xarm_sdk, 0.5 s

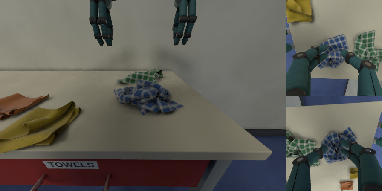R 557 -116 1005, 0 1 -100, -100 1 0, 31, tips 0 -25 146, 12 24 146, -12 24 147. L 560 122 1002, 0 1 -100, 100 0 0, 31, tips 0 25 146, 12 -24 147, -12 -24 147. Base. Head 0 26. Camera 192 0 975, 90 0 -44, 0 -100 0
right.set_servo_cartesian([557.2, -116.5, 1004.7, 180.0, 0.6, -90.4])
right.set_gripper_position(210)
right.move_thumb(0.0, -24.7, 145.5)
right.move_index(11.5, 23.6, 146.5)
right.move_middle(-11.5, 23.6, 146.7)
left.set_servo_cartesian([560.2, 121.6, 1001.9, 179.8, -0.4, 90.0])
left.set_gripper_position(211)
left.move_thumb(0.0, 24.6, 145.8)
left.move_index(11.5, -23.9, 146.7)
left.move_middle(-11.5, -23.8, 146.5)
base.move(0.0, 0.0, 0.0)
head.move(0.0, 25.8)

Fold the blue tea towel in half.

right.set_servo_cartesian([556.7, -113.8, 980.1, 177.5, 2.2, -106.9])
right.set_gripper_position(212)
right.move_thumb(0.0, -24.8, 145.5)
right.move_index(11.5, 24.2, 146.4)
right.move_middle(-11.5, 24.2, 146.6)
left.set_servo_cartesian([569.8, 119.3, 976.5, 180.3, -0.5, 95.2])
left.set_gripper_position(212)
left.move_thumb(0.0, 24.7, 145.8)
left.move_index(11.5, -24.0, 146.6)
left.move_middle(-11.5, -24.3, 146.5)
base.move(-0.1, 0.0, 0.0)
